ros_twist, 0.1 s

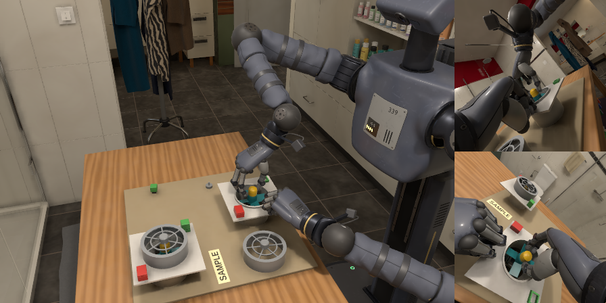R 460 -85 101, 0 -1 -100, 100 -3 0, 27, tips 15 26 124, 24 68 125, 6 69 125, -10 42 56, -22 41 51. L 436 -14 85, 26 -73 -64, -22 60 -77, 0, tips 21 -44 80, 19 -40 121, 6 -44 74, -10 -40 66, -22 -39 60. Base. Camera 837 703 757, -31 -79 -52, -93 37 -2

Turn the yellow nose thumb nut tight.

right_twist: {linear: {x: -0.007, y: -0.003, z: -0.007}, angular: {x: -0.04, y: 0.01, z: 1.88}}
right_gripper: {position: 0.026}
right_thumb: {thumb_x: 0.000, thumb_y: 0.000, thumb_z: 0.000}
right_index: {index_x: 0.000, index_y: 0.000, index_z: 0.000}
right_middle: {middle_x: 0.000, middle_y: 0.000, middle_z: 0.000}
right_ring: {ring_x: 0.000, ring_y: 0.000, ring_z: 0.000}
right_little: {little_x: 0.000, little_y: 0.000, little_z: 0.000}
left_twist: {linear: {x: 0.000, y: 0.000, z: 0.000}, angular: {x: 0.00, y: 0.00, z: 0.00}}
left_gripper: {position: 0.000}
left_thumb: {thumb_x: 0.000, thumb_y: 0.000, thumb_z: 0.000}
left_index: {index_x: 0.000, index_y: 0.000, index_z: 0.000}
left_middle: {middle_x: 0.000, middle_y: 0.000, middle_z: 0.000}
left_ring: {ring_x: 0.000, ring_y: 0.000, ring_z: 0.000}
left_little: {little_x: 0.000, little_y: 0.000, little_z: 0.000}
cmd_vel: {linear: {x: 0.000, y: 0.000}, angular: {z: 0.00}}
